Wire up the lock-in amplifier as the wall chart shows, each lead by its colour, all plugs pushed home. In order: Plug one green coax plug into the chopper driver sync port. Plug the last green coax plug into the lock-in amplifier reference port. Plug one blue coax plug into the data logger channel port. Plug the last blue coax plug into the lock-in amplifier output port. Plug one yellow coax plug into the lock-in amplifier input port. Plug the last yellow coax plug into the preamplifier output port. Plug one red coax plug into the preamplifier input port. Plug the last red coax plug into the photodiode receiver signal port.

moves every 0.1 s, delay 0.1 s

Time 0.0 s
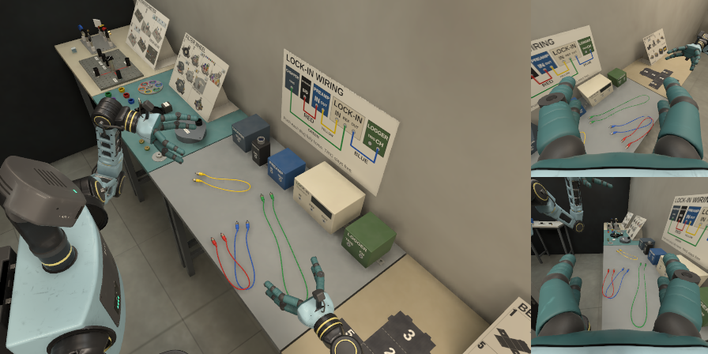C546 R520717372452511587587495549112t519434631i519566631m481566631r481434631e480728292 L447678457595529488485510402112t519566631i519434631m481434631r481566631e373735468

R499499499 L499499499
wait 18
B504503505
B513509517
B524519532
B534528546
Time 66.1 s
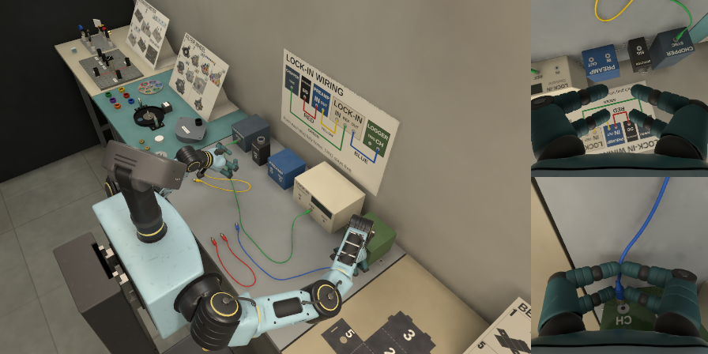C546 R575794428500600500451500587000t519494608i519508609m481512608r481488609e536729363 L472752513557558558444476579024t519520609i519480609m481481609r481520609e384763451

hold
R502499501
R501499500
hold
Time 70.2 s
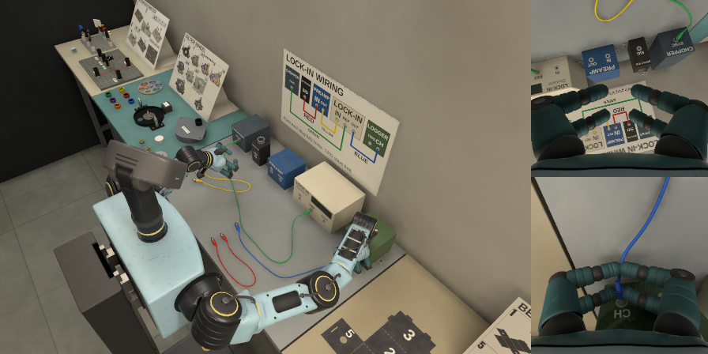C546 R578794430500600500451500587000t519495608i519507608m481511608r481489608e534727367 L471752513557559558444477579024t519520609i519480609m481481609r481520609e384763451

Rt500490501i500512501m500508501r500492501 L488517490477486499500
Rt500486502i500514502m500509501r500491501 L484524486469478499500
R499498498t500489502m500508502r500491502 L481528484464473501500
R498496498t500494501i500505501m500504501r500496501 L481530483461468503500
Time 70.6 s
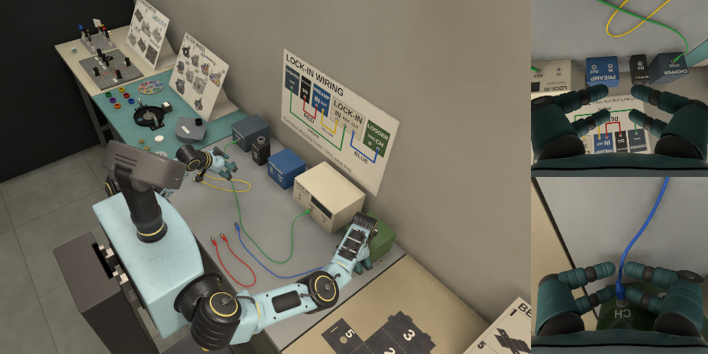C546 R577794430500600500451500587020t519482609i519518609m481519609r481481609e534727367 L467759509548573549429499571024t519520609i519480609m481481609r481520609e390766449

R497492498 L481531483461466504500e541508495
R496484496m500499500 L481530484464465506500e540506495
R494476494 L483528484467465507500e527502505
R493471491501500498500e512495477 L484527485469464509500e491487536
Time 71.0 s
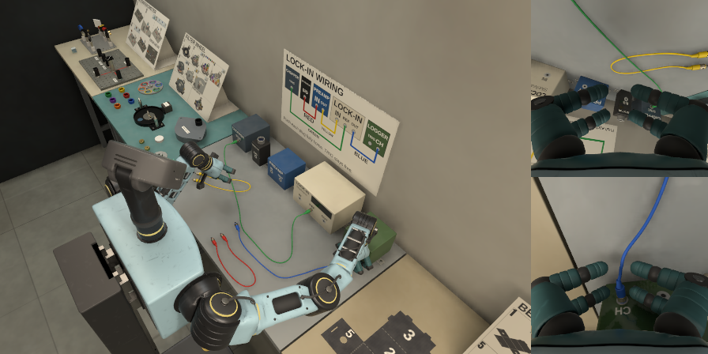C546 R577791429500600500451500587024t519480609i519520609m481520609r481480609e536727364 L461769504530590531409518537024t519520609i519480609m481481609r481520609e400768447

R492468486503500496500 L483528486470462512500e465472560
R492468476505500491500 L482528489473461514500e458463567
R492468464509500484500 L480527491476462515500e467462558
R492467452512501478500 L484521492481469513500e480470542
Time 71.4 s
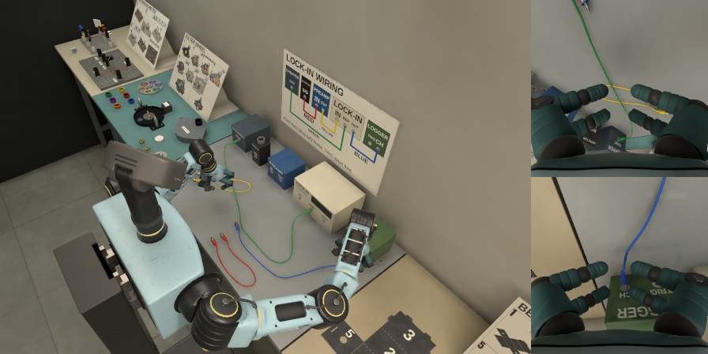C546 R575781424509599505451500587024t519480609i519520609m481519609r481480609e541727350 L456778500510599511401511494024t519520609i519480609m481481609r481520609e390760464

R492465442515500473500 L488514494487478510500e489479527
R491462436517500471500 L493507496e496488515
R491461435517500469500 L496503498496494503500e499494507
R491460435517500469500 Le500498503
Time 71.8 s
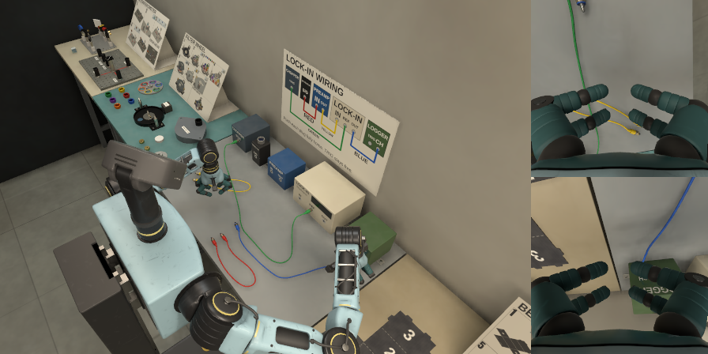C546 R574770406538590521452500588024t519480609i519520609m481519609r481480609e540724319 L453782498500600501403500475024t519520609i519480609m481481609r481520609e387754471

R491460436517500468500
R491461441516499470500
R491465448514499473500
R492472461511498480500
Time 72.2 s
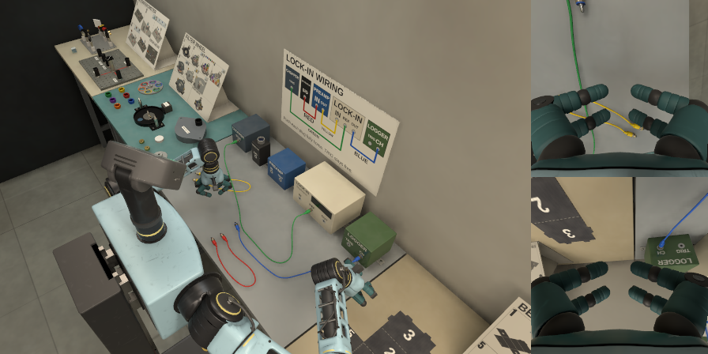C546 R574759389562571534453500588024t519480609i519520609m481519609r481480609e529710293 L453782498500600500404500474024t519520609i519480609m481481609r481520609e387754471

R493481475507498487500
R495489486504498493500
hold
R499498497501500498500
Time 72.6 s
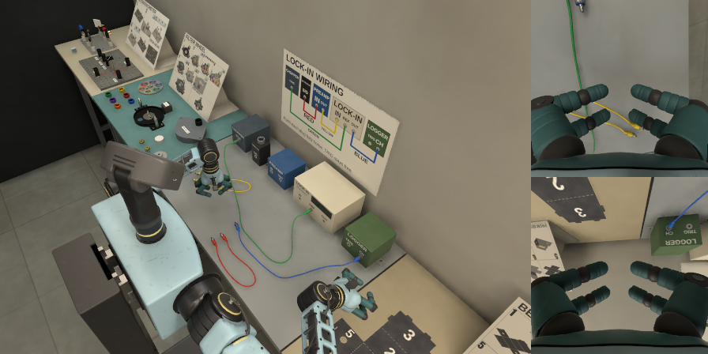C546 R572753381571558540451500587024t519480609i519520609m481519609r481480609e523701286 L453782498500600500404500474024t519520609i519480609m481481609r481520609e387754471

hold
hold
hold
hold
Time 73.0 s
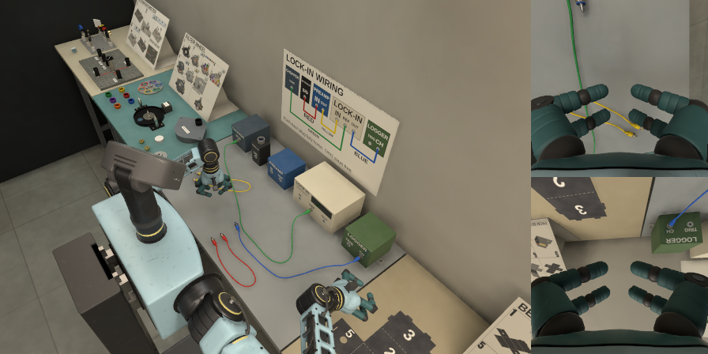C546 R572753381571557540451500587024t519480609i519520609m481519609r481480609e523700286 L453782498500600500403500474024t519520609i519480609m481481609r481520609e387754471

B500496500
B500485500
B500470500
L502498496501500500500 B499457500
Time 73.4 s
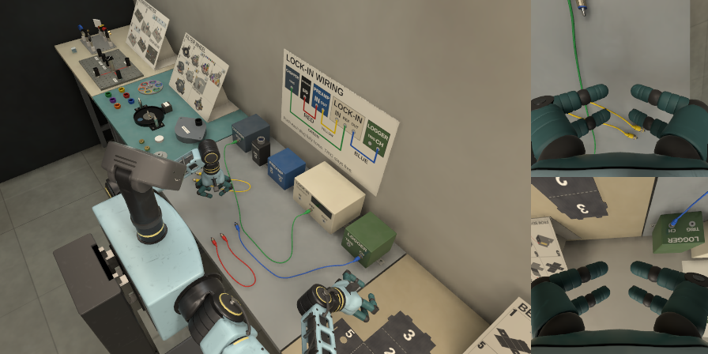C546 R575752378572557540451500587024t519480609i519520609m481519609r481480609e526700281 L456782495500600499403500474024t519520609i519480609m481481609r481520609e391754466

B499448500
B499444500
B500445500
B499451500
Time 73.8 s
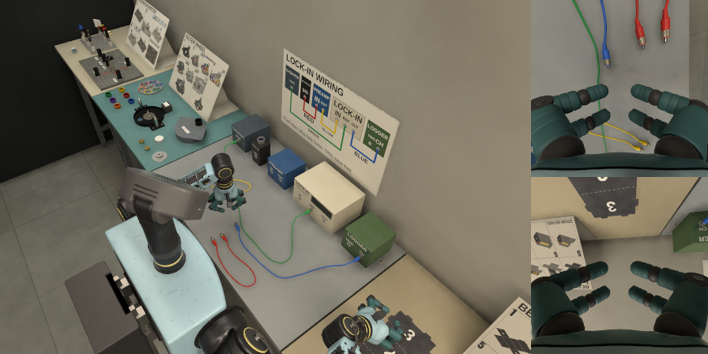C546 R592753355571557540451499587024t519480609i519520609m481519609r481480609e540700263 L472781473500600501403500474024t519520609i519480609m481481609r481520609e404754448

B499460500
B500473500
hold
L497501502
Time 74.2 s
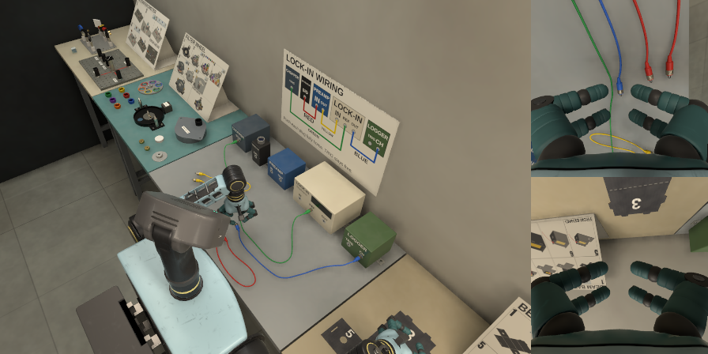C546 R598753347571557541451499587024t519480609i519520609m481519609r481480609e547701253 L478781465500600501403500474024t519520609i519480609m481481609r481520609e411754439

hold
hold
hold
hold
